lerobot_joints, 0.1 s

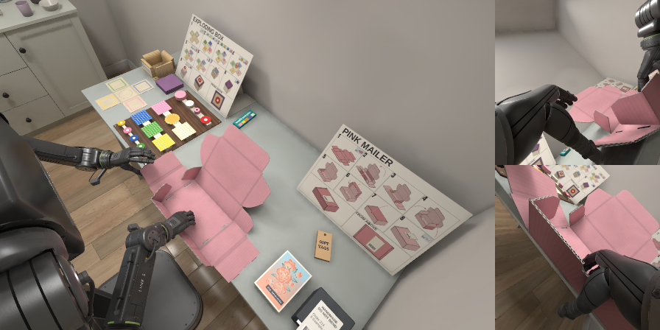R joints -17 17 -47 109 -32 -51 47, 295 -21 9, 11 2 -99, 96 25 11, 68, tips 13 0 104, 18 78 105, 3 83 104, -10 71 102, -23 72 91. L joints -29 46 -23 95 9 46 17, 320 206 93, 62 -56 -55, -41 36 -84, 81, tips 15 14 102, 18 -89 104, 3 -90 105, -11 -90 102, -24 -88 86. Torso joints 861. Base. Camera 218 -381 858, 41 39 -82, 74 -67 5
{"right_j1.pos": -17.4, "right_j2.pos": 17.0, "right_j3.pos": -46.7, "right_j4.pos": 108.9, "right_j5.pos": -31.7, "right_j6.pos": -51.2, "right_j7.pos": 46.7, "right_grip.pos": 84, "right_thumb_x.pos": 12.6, "right_thumb_y.pos": -0.3, "right_thumb_z.pos": 104.5, "right_index_x.pos": 17.8, "right_index_y.pos": 78.3, "right_index_z.pos": 104.6, "right_middle_x.pos": 2.7, "right_middle_y.pos": 82.5, "right_middle_z.pos": 104.2, "right_ring_x.pos": -10.4, "right_ring_y.pos": 71.4, "right_ring_z.pos": 102.2, "right_little_x.pos": -22.6, "right_little_y.pos": 72.0, "right_little_z.pos": 91.4, "left_j1.pos": -29.0, "left_j2.pos": 46.4, "left_j3.pos": -23.4, "left_j4.pos": 95.0, "left_j5.pos": 8.5, "left_j6.pos": 45.9, "left_j7.pos": 17.1, "left_grip.pos": 100, "left_thumb_x.pos": 15.2, "left_thumb_y.pos": 13.7, "left_thumb_z.pos": 102.2, "left_index_x.pos": 17.5, "left_index_y.pos": -88.8, "left_index_z.pos": 104.3, "left_middle_x.pos": 3.4, "left_middle_y.pos": -89.5, "left_middle_z.pos": 105.0, "left_ring_x.pos": -10.5, "left_ring_y.pos": -90.2, "left_ring_z.pos": 102.1, "left_little_x.pos": -23.7, "left_little_y.pos": -87.7, "left_little_z.pos": 85.9, "t1.pos": 860.8, "forward.pos": 0.0, "left.pos": 0.0, "turn_left.pos": 0.0}

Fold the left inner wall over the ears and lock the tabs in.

{"right_j1.pos": -14.7, "right_j2.pos": 18.0, "right_j3.pos": -47.3, "right_j4.pos": 108.6, "right_j5.pos": -24.6, "right_j6.pos": -53.9, "right_j7.pos": 42.6, "right_grip.pos": 64, "right_thumb_x.pos": 12.5, "right_thumb_y.pos": -0.2, "right_thumb_z.pos": 104.5, "right_index_x.pos": 17.7, "right_index_y.pos": 71.1, "right_index_z.pos": 105.3, "right_middle_x.pos": 3.8, "right_middle_y.pos": 70.4, "right_middle_z.pos": 105.6, "right_ring_x.pos": -10.4, "right_ring_y.pos": 70.8, "right_ring_z.pos": 102.2, "right_little_x.pos": -22.6, "right_little_y.pos": 72.0, "right_little_z.pos": 91.4, "left_j1.pos": -30.4, "left_j2.pos": 50.6, "left_j3.pos": -22.6, "left_j4.pos": 109.3, "left_j5.pos": 8.9, "left_j6.pos": 33.2, "left_j7.pos": 17.5, "left_grip.pos": 100, "left_thumb_x.pos": 11.2, "left_thumb_y.pos": 9.1, "left_thumb_z.pos": 103.7, "left_index_x.pos": 17.5, "left_index_y.pos": -88.8, "left_index_z.pos": 104.5, "left_middle_x.pos": 3.1, "left_middle_y.pos": -89.7, "left_middle_z.pos": 104.8, "left_ring_x.pos": -10.4, "left_ring_y.pos": -90.5, "left_ring_z.pos": 101.7, "left_little_x.pos": -23.4, "left_little_y.pos": -87.5, "left_little_z.pos": 86.2, "t1.pos": 860.1, "forward.pos": -0.1, "left.pos": 0.0, "turn_left.pos": 0.0}
